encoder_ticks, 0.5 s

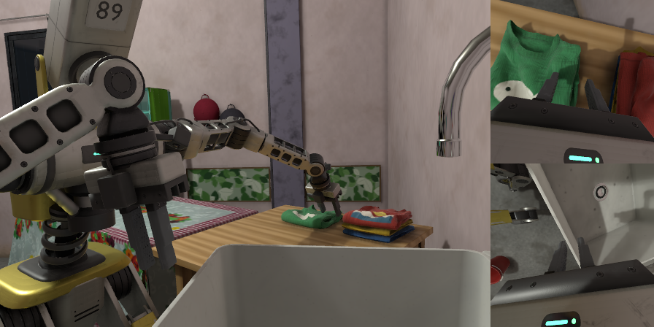R joints 76 44 -53 118 -91 110 -31, 394 -161 233, 12 12 -99, 97 18 14, 22. L joints 63 96 -97 59 80 -44 -125, 223 821 49, 3 52 -85, 98 -17 -7, 51. Torso joints 309. Base. Camera 749 -485 400, -56 82 -12, 83 55 -5
2909,2550,1450,3393,1012,3302,1694,22,2770,3146,949,2718,2957,1543,629,51,309,0,0,2048

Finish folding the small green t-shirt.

2909,2550,1450,3393,1012,3302,1694,22,2741,3113,913,2686,2989,1593,641,51,309,0,0,2048
